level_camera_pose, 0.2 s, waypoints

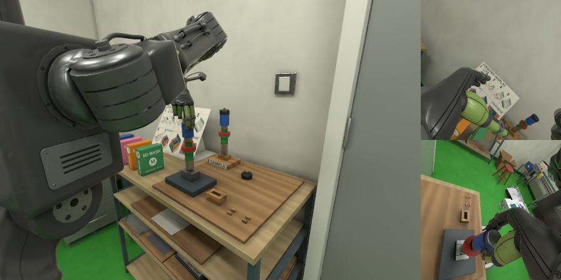R -85 157 729, 1 100 1, 30 0 -95, 38, tips 15 20 124, 24 72 125, 7 74 125, -10 42 56, -22 41 51. L -445 -7 844, 95 25 18, 17 3 -98, 96, tips 15 12 123, 21 -106 124, 4 -106 125, -13 -107 122, -28 -104 102. Base. Camera 1213, 0 29 96, 100 1 0
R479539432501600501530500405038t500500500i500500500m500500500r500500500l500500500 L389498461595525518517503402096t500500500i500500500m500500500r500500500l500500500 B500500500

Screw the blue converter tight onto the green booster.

R479539432501600501520501402044t500496500i500504500m500504500r499500501l500499501
